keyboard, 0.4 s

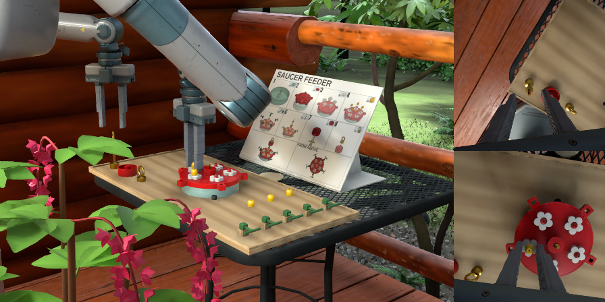R -83 489 1630, 0 100 0, 62 0 -79, 26. L -322 416 1781, 0 100 0, 98 0 -20, 49. Camera 1292, 0 27 96, 100 0 0

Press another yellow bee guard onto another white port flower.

R> d12 r30 s12
